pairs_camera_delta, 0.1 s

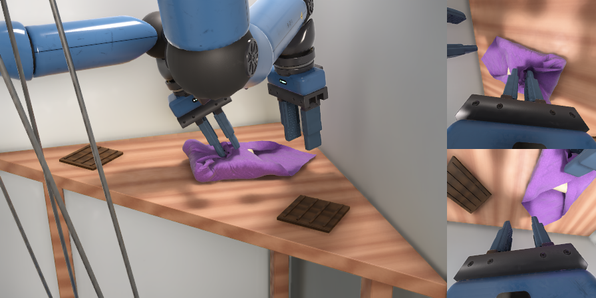R 132 -21 1089, 16 88 45, -54 -30 78, 42. L 5 -8 1135, 47 79 40, -87 48 8, 18. Base. Camera 1243, -3 -92 -39

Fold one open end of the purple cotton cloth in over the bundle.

R: position x=+3 y=-3 z=+22 rotation rx=+1.3 ry=+8.1 rz=+1.5 | L: position x=-10 y=-11 z=-5 rotation rx=-0.1 ry=-0.1 rz=+0.3 grip=+1 | base forward=+0 left=+0 turn_left=+0.0
